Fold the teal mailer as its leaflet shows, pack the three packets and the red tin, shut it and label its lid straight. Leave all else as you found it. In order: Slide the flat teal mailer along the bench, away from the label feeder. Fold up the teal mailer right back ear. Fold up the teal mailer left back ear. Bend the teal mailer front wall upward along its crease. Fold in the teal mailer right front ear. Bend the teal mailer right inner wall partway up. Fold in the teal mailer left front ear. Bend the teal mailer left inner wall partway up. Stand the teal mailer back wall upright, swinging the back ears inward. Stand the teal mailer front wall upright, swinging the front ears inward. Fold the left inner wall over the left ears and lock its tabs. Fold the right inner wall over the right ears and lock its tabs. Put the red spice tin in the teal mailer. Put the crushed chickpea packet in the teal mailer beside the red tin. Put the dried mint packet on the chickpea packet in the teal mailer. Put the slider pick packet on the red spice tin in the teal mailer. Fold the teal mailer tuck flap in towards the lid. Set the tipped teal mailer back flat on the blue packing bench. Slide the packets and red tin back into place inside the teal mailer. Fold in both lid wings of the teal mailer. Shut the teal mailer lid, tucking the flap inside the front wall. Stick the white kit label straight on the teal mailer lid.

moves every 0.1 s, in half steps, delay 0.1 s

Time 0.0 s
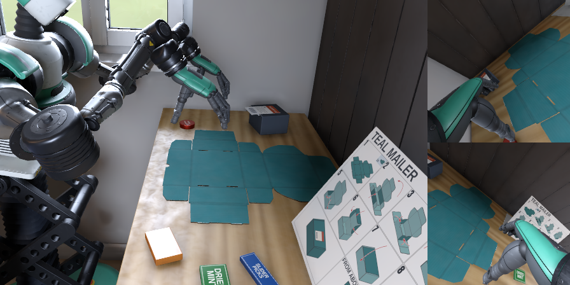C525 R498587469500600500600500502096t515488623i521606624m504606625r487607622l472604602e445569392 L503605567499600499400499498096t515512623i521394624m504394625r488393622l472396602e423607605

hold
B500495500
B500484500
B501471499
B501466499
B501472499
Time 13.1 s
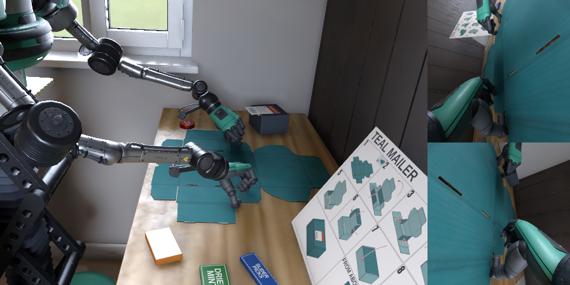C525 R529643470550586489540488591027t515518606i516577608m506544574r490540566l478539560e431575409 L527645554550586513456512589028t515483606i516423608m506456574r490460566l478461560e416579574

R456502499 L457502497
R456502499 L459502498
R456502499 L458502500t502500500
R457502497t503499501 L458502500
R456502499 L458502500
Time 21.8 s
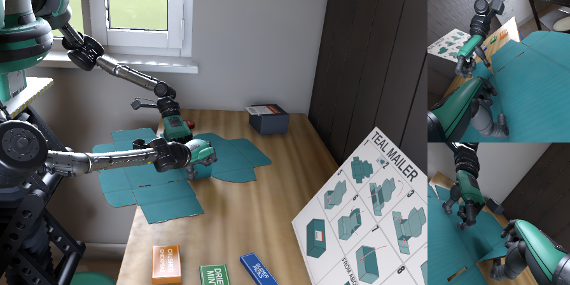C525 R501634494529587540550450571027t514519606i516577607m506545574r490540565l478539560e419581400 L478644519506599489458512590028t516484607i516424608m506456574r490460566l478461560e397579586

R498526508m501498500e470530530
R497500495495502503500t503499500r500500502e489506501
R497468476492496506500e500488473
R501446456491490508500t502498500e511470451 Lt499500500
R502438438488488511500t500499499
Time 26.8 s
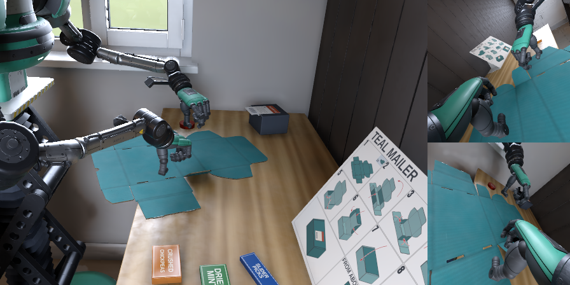C525 R480630488506599511539488591028t516517607i516577607m506543574r490540566l478539560e418578394 L493623535520594472446535577027t516483606i516424608m506456574r490460566l478461560e394575592

L501502498
R502498499
hold
hold
hold
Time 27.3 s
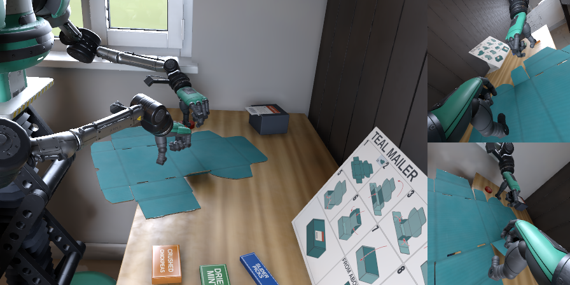C525 R480622484505599511539488591028t517517607i516577607m506543574r490540566l478539560e418575390 L493624535520594472446534577027t516483606i516424608m506456574r490460566l478461560e394574592

R510504488497504503500 L465500504498496501500t499505505i499494505
R522510477493508504500 L432502511497492503500t499510512i499489514e441472536
R527512473490510505500 L414504513496490505500t499513516i499487517e428460543
R525512474490512505500 L415502512494490505500t498515513i500489512e430456537
R527512473490512505500 L415504510494490505500t502510506i500492504
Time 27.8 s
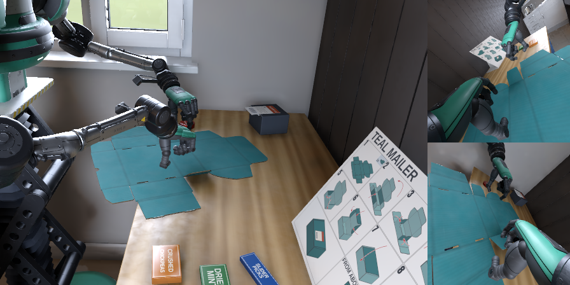C525 R482623481504600508543491590028t517517607i516577607m506543574r490540566l478539560e419574390 L484624536520594471443535575039t515489615i515415618m506456574r490460566l478461560e384570598

R527512473490510505500 L415504510494490506500t501505502i500495501
R527512473492510506500 L415504510494492506500t501502500i500497500
R525512472492512506500 L415504510494492505500t500502500
R525512472490512505500 L415504510496490505500t499501500
R527512473490510505500 L415504510496490507500
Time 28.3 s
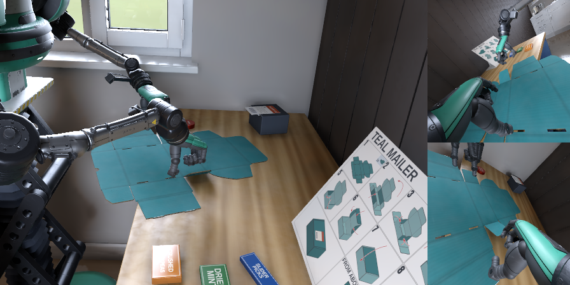C525 R490627473498600499553502585028t517517607i516577607m506543574r490540566l478539560e421573391 L460624539518593468435536567057t515502624i515404626m506456574r490460566l478461560e366558604

R527514473491510503500 L415504512494490506500
R525518474491510503500 L415506512494490506500
R517526478493508504500 L418516515496492505500
R511534485495506503500 L424528516499494504500e412508438
R504542493 L434544517
